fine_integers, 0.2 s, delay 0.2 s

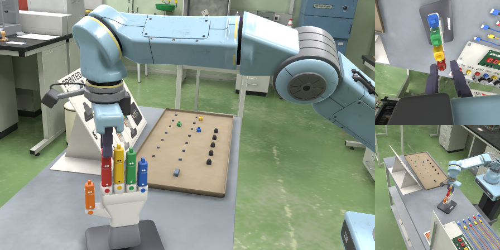R 704 155 1139, 1 -3 -100, -48 88 -3, 23. Base. Camera 462 742 1430, 14 -92 -37, -98 -18 7
70417,15470,113945,-7758,30372,-536,2343,0,0,0

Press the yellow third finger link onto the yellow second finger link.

70373,14265,115468,-7759,30377,-532,2343,-1,-24,0
